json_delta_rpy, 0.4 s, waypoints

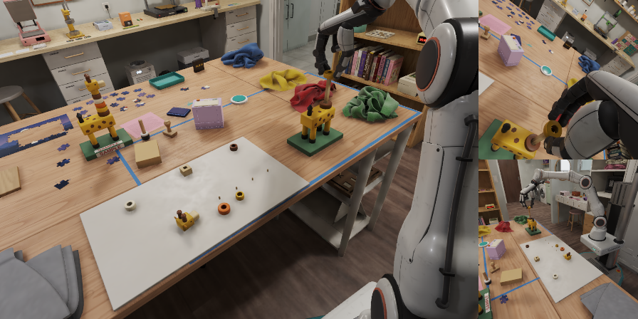R 626 -354 250, 4 2 -100, 100 5 4, 28, tips 21 39 177, 34 88 179, 8 88 178, -14 60 80, -31 60 73. Base. Camera 36 286 586, 69 -36 -63, -50 -86 -7

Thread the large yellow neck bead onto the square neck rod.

{"arm": {"position": {"x": -0.2, "y": -0.6, "z": -57.4}, "rotation": {"roll": 0.1, "pitch": 0.0, "yaw": 0.0}, "grip": 0.10, "thumb": {"thumb_x": 2.4, "thumb_y": 17.8, "thumb_z": -3.9}, "index": {"index_x": -1.2, "index_y": -9.5, "index_z": -2.6}, "middle": {"middle_x": 0.3, "middle_y": -5.9, "middle_z": -2.3}, "ring": {"ring_x": -0.2, "ring_y": 0.3, "ring_z": -0.4}, "little": {"little_x": 0.5, "little_y": 0.0, "little_z": 0.0}}, "base": {"forward": 0.1, "left": 0.0, "turn_left": 0.0}}
